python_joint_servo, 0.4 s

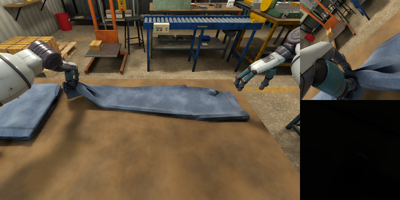R joints 85 44 -25 56 85 -108 -86, 791 -503 150, -1 0 -100, -1 100 0, 90, tips 21 3 153, 30 113 155, 6 113 155. L joints 90 56 -62 90 47 -68 31, 858 423 116, -1 19 -98, -100 -1 1, 1, tips 26 -58 149, 29 -85 153, 4 -74 156. Torso joints 432. Base. Head 0 43. Camera 221 0 591, 73 0 -68, 0 -100 0
right.servo_j([1.492, 0.767, -0.445, 0.974, 1.492, -1.892, -1.505])
right.gripper.move(0.090)
right.move_thumb(0.021, 0.003, 0.153)
right.move_index(0.030, 0.113, 0.155)
right.move_middle(0.006, 0.113, 0.155)
left.servo_j([1.574, 0.973, -1.075, 1.567, 0.827, -1.185, 0.535])
left.gripper.move(0.001)
left.move_thumb(0.026, -0.058, 0.149)
left.move_index(0.029, -0.085, 0.153)
left.move_middle(0.004, -0.074, 0.156)
torso.move(0.432)
base.move(0.000, 0.000, 0.000)
head.move(-0.001, 0.750)

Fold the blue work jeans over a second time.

right.servo_j([1.491, 0.767, -0.444, 0.974, 1.492, -1.891, -1.506])
right.move_index(0.030, 0.113, 0.154)
left.servo_j([1.675, 0.888, -1.143, 1.633, 0.671, -1.416, 0.555])
left.gripper.move(0.000)
left.move_thumb(0.026, -0.082, 0.137)
left.move_index(0.029, -0.069, 0.148)
left.move_middle(0.007, -0.056, 0.148)
